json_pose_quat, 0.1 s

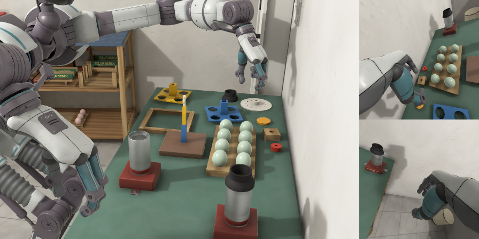R 534 -660 234, 0 0 -100, 94 -34 0, 56, tips 21 20 153, 30 96 155, 6 96 155. L 834 85 179, 0 -1 -100, -66 75 0, 36, tips 23 -19 142, 23 -97 143, 9 -54 93. Camera 812 -1173 660, -15 88 -45, 98 18 1
{"right": {"position": [0.534, -0.660, 0.234], "rotation": [0.001, 0.820, 0.572, -0.002], "gripper": 0.056, "thumb": [0.021, 0.020, 0.153], "index": [0.030, 0.096, 0.155], "middle": [0.006, 0.096, 0.155]}, "left": {"position": [0.834, 0.085, 0.179], "rotation": [0.002, 0.355, -0.935, 0.003], "gripper": 0.036, "thumb": [0.023, -0.019, 0.142], "index": [0.023, -0.097, 0.143], "middle": [0.009, -0.054, 0.093]}}

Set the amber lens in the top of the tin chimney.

{"right": {"position": [0.535, -0.660, 0.234], "middle": [0.006, 0.097, 0.155]}, "left": {"position": [0.866, 0.124, 0.150], "rotation": [-0.001, 0.367, -0.930, -0.001], "gripper": 0.037, "thumb": [0.023, -0.019, 0.141], "middle": [0.009, -0.055, 0.093]}}
